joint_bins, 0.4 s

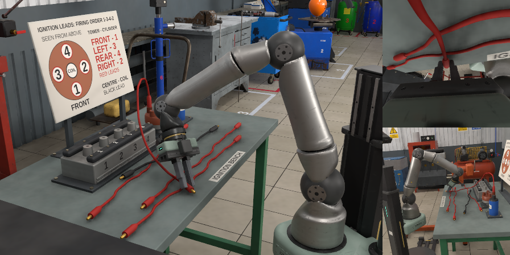R joints 58 15 17 111 23 80 27, 365 -177 846, 1 59 -81, -97 -18 -14, 15. Torso joints 292. Base. Camera 832 754 1397, -43 -83 -35, -89 46 0

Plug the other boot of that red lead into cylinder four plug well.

127 105 124 114 112 131 129 0 128 128 128 128
